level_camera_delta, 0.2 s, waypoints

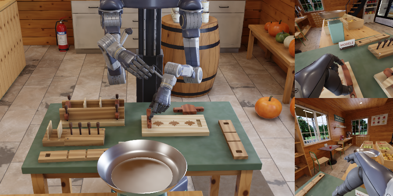R 6 572 1443, 75 64 -12, 14 -34 -93, 96, tips 15 -12 123, 21 106 124, 4 106 125, -13 107 122, -28 104 102. L 17 816 1536, -50 87 -3, -6 -1 100, 45, tips 14 -6 124, 15 -86 125, 6 -44 63, -10 -43 56, -22 -42 51. Base. Camera 895, 0 43 90, 100 0 0

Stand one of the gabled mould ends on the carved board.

R500500500500500500500 L500500500500500500504t500503500i500497500m500500500r500500500l501501501 B500500500
